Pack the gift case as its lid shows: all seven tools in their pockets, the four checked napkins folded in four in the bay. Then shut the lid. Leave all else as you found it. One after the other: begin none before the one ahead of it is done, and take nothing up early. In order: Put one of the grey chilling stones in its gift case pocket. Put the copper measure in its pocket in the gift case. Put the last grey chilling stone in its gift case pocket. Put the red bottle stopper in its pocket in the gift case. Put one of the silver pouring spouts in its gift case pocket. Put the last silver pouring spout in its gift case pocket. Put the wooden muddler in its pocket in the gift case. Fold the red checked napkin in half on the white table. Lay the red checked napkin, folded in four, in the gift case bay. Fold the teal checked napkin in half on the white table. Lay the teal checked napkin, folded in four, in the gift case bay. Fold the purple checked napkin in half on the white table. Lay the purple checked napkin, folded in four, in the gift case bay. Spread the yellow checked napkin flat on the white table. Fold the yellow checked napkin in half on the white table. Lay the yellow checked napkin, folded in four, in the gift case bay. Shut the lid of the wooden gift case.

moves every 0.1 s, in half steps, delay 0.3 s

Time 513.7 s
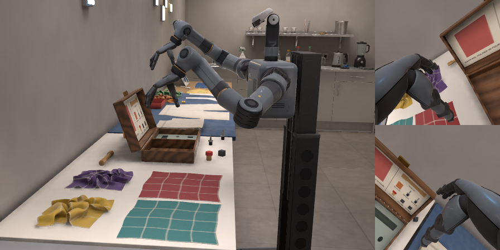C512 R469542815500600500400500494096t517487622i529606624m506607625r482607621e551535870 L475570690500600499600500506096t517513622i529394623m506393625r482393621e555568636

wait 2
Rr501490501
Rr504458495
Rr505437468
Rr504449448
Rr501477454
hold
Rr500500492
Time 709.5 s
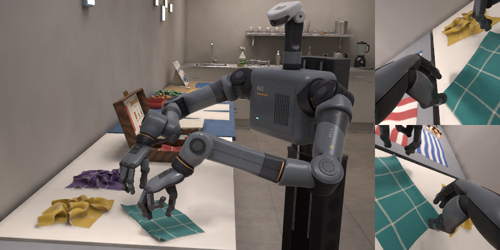C512 R460619582500600500445500417036t517520623i526573625m506573624r487540566e489573692 L481617530499600500599501511036t517480624i526427625m506427624r487460566e593590533

R525492508500470500500 L499490510500530500500
R525492508500470498500i500501500 L499490510500530500500i500499500
R523492508502470498500 L501492510500530500500
R525492506500470500500t500499500m500501500 L501492510502530500500t500501500
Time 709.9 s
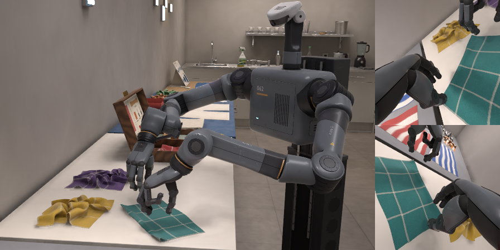C512 R464617583499600500462500407037t517520623i526574625m506574624r487540566e489570694 L481616532500600500600500491037t517480624i526426625m506427624r487460566e593588531

R523492506500470500500 L501492508502530500500
R523492508500470500500 L499492508500530500500
R521492508500472500500 L499492510500526500500
R519494506500476500500 L501494510500524500500m500499500
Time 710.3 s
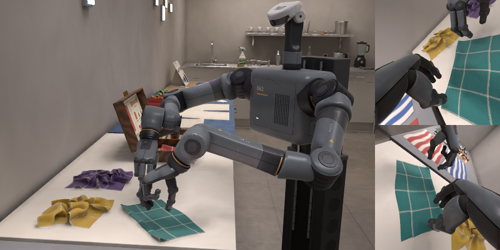C512 R469616585500600500484500401038t517520623i526574625m506574624r487540566e488567696 L481614534500600500595500469038t517480624i526425625m506426625r487460566e591585530

R515494505502482500500 L501494506500518500500
R512496503502486500500 L500496504500514500500
R506498501
hold
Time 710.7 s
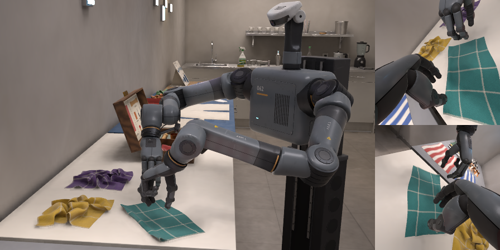C512 R474614586500600499505499400039t517519623i526574625m506575624r487540566e488565697 L481613536500600500587500450039t516481624i526425625m506426625r487460566e588583530

hold
R505504491500494500500 L495504507500506500500
R512510481500488500500 L489510513500512500500
R517514468500482500500 L482514520500518500500
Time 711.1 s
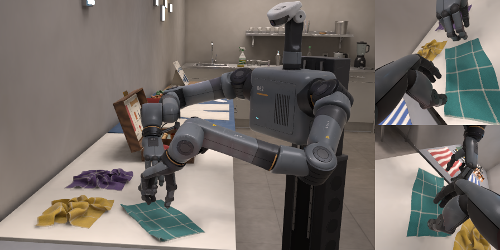C512 R476613586500600500511500401039t517519623i526574625m506575624r487540566e488565697 L481612537500600500583500445039t516481624i526425625m506425625r487460566e587582530

R520518462500478500500 L478518524500522500500
R524520459500476500500 L476518526500524500500
R524518459500476500500e495502450 L477520528500524500500
R524518459500476500500e497502448 L477518528500524500500
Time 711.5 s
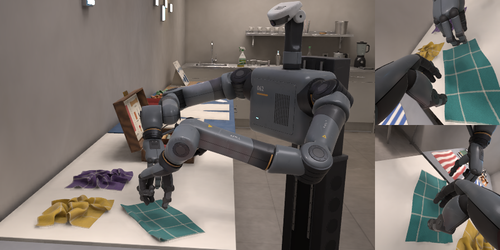C512 R478615583500600500519500402039t517519623i526574625m506575624r487540566e487566693 L479614539500600500578500438039t516481624i526425625m506425625r487460566e583582531

R522520462500476500500 L479520528500524500500
R521526464500478500500 L481524528500522500500
R517526468500480500500 L482526526500520500500
R514522475500484500500 L486522521500516500500
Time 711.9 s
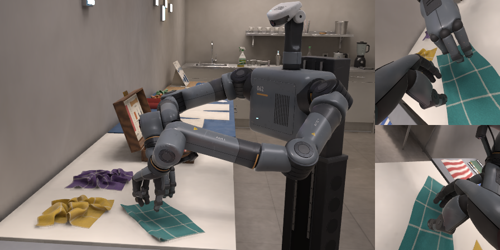C512 R483620573500600500538500408039t517519623i526574625m506575624r487540566e487568679 L473619546500600500564500423039t516481624i526425625m506425625r487460566e573579537

R510516483498488500500 L492518517500510502500
R505510491 L497510508498506502500
hold
L500498500500500500500
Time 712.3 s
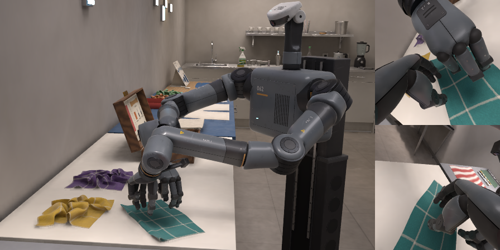C512 R487625566501600500551500414039t517519623i526574625m506575624r487540566e488570671 L470624551500600500553500415039t516481624i526425625m506425625r487460566e567578541

hold
hold
R500504500 L500504500
R500508500 L500508500
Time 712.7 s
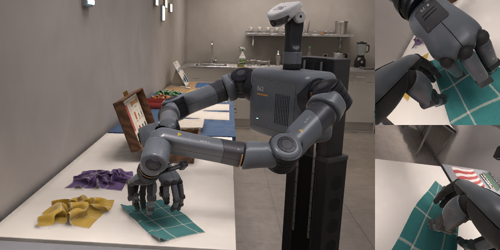C512 R487626566500600500552500415039t517519623i526574625m506575624r487540566e488571671 L469625552500600500552500414039t516481624i526425625m506425625r487460566e567578541

R500514500 L500514500
R500516500 L500518500
R500518500 L500520500
R500518500 L500518500
R500516500 L500516500
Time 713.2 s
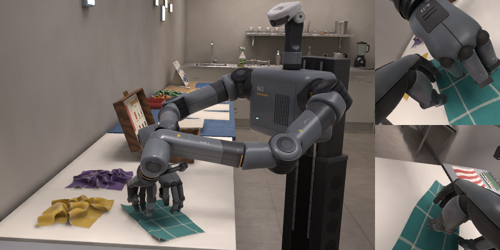C512 R487628566500600500552500415039t517519623i526574625m506575624r487540566e489572671 L469627552500600500552500414039t516481624i526425625m506425625r487460566e567579542

R500514498 L500516500
R500512500 L500512500
R500508500 L502508500
hold
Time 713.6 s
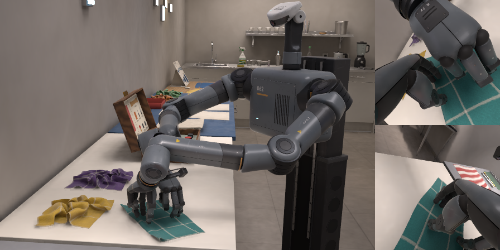C512 R487632566500600500552499415039t517519623i526574625m506575624r487540566e490574670 L469631552500600500552500414039t516481624i526425625m506425625r487460566e566580543

L500502500
hold
Rt500499501
Lt500501500
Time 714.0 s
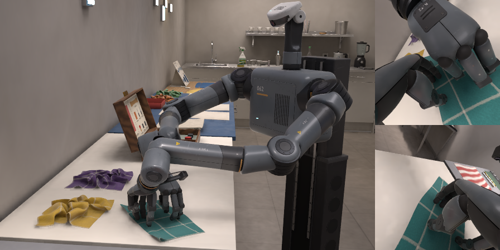C512 R487633566500600500552500415039t517519623i526574625m506575624r487540566e490574670 L469632552500600500552500414039t516481623i526425625m506425625r487460566e566580543

L500502500
R500504500 L500504500
hold
Rt500499500
Lt501501500
hold
R498504502500500500500t500503500i500497500m500498500 Lt501498500i500502500m500503500
Rt500506500i499494500m500495500 Lt500495500i500504500m500505500
Li500504500
R500504500t500506500i499494500m500495501 Lt500496500i500505500m500505500
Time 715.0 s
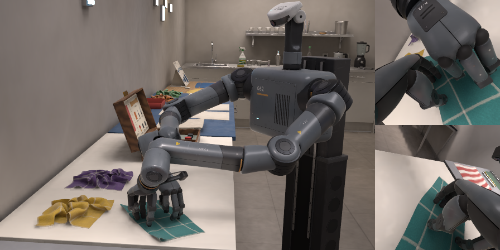C512 R487633566500600500552500415039t517519624i526574625m506575624r487540566e490574670 L469633552500600500552500414040t517481623i526426625m506425624r487460566e566580543

Rt500506500i499494500m500495501 Lt500496500i500504500m500505500
Ri499494500m500495500 Li500504500m500505500
Rt500505500i499494500m500494500 Lt500496500i500505500m500505500
Rt500506500i499494500m500494500 Lt500496500m500505500
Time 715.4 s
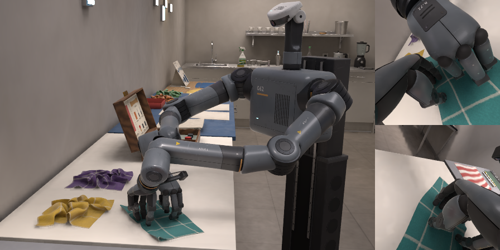C512 R487633566500600500552500415027t517524624i525567625m506569625r487540566e490574670 L469633552500600500552500414030t517477623i526430625m506431624r487460566e566580543

Rt500506500i499493500m500494500 Lt500496500i500505500m500505500
Rt500507499i499493499m500494499 Lt500496500i500505500m500505500
Rt501507499i499493499m500494499 Lt500495500i500505500m500505500
Rt501507500i499494500m500494500 Lt500495500i500505500m500505500
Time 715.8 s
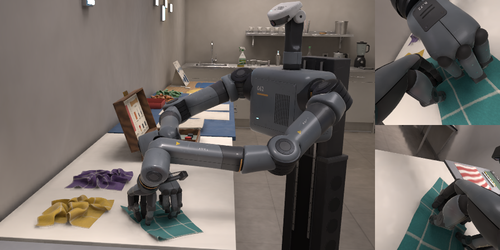C512 R487633566500600500552500415013t516530624i525559625m506561625r487540566e490574670 L469632552500600500552500414020t516473624i525436625m506438625r487460566e566580543

Rt501505500i500495500m500495500 Lt500495500i500505500m500505500
Rt501506500i499494499m500495500 Lt500495500i499506500m500505500
Rt500508499m500494499 Lt500494500i499506500m500506500
Rt500508499m500494500 Lt500493500i499506500m500504500
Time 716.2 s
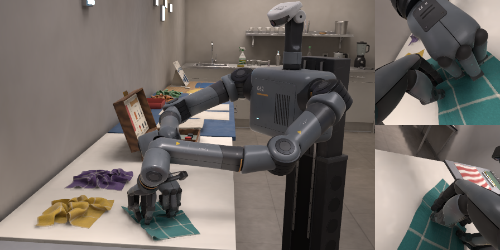C512 R487633566500600500552500415003t516535624i524553625m506555625r487540566e490574670 L469632552500600500552500414011t516469624i525441625m506443625r487460566e566580543

Rt500509499 Lt500499499i499507499m500501499
Rt501509498i500496499m500497498 Lt500494498i500505498m500504498
Rt502520493i499492497m500492495r500500498 Lt502484495i499509497m500509496r500499498
R500506500t504529488i499487494m500487492r500500497 Lt503474491i499512495m500513494r500500497
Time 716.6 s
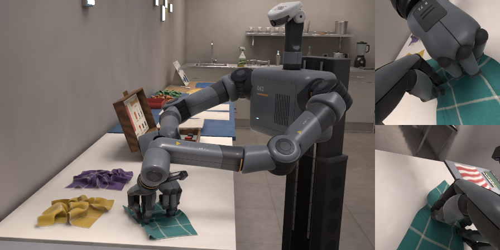C512 R487633566500600500552500415000t516537625i524549624m506551626r487540566e490574670 L469632552500600500552500414002t517465624i524447626m506447625r487460566e566580543

Rt504530486i499485493m500485491 Lt503471488i499513494m500513493r500500497
Rm500485492r500500497 Lm500513493r500500497
Rr500500497 Lr500500497
Lr500500497
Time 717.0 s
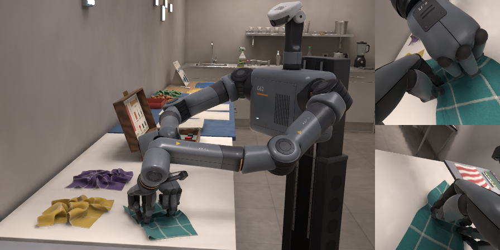C512 R487633566500600500552500415000t516540624i524549624m506551625r487540564e490574670 L469632552500600500552500414000t517464624i524448625m506449625r487460564e566580543

Rr500500497 Lr500500497
hold
R500500502r500501497 L500500500r500499497
R500494502 L500494500
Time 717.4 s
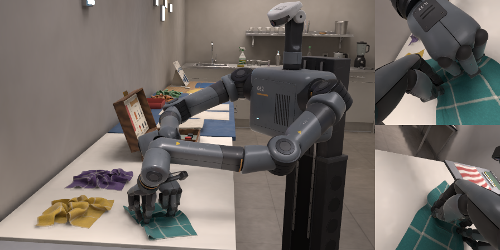C512 R487633566500600500552500415000t516542624i524549625m506550625r487540560e490574670 L469632552500600500552500414000t517464624i524448625m506448625r487460560e566580543

R500488500 L498488498
R500482500r500501499 L500480500r500499499
R500478500 L500478500
R502478500r500501499 L500478500r500499499
